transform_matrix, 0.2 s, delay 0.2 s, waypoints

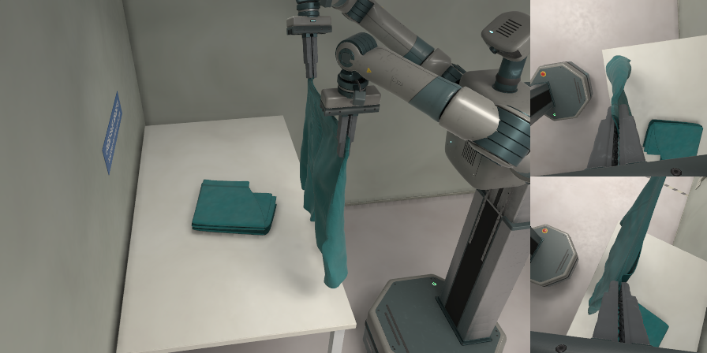R 594 -162 1413, 1 43 -90, 97 23 12, 3. L 594 192 1367, 0 -3 -100, 100 0 0, 4. Base. Camera 930 1103 2007, -12 -79 -60, -99 15 -1
right matrix: -0.261 0.965 0.005 0.594 0.871 0.234 0.431 -0.162 0.415 0.117 -0.902 1.413; gripper: 0.003
left matrix: 0.002 1.000 0.004 0.594 1.000 -0.002 -0.031 0.192 -0.031 0.004 -1.000 1.367; gripper: 0.004
base: 0.000 0.000 0.000

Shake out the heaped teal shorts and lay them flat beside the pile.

right matrix: -0.247 0.969 0.001 0.600 0.882 0.225 0.414 -0.160 0.401 0.103 -0.910 1.411
left matrix: 0.001 1.000 0.001 0.600 0.999 -0.001 -0.041 0.196 -0.041 0.001 -0.999 1.364
base: 0.059 0.029 0.075
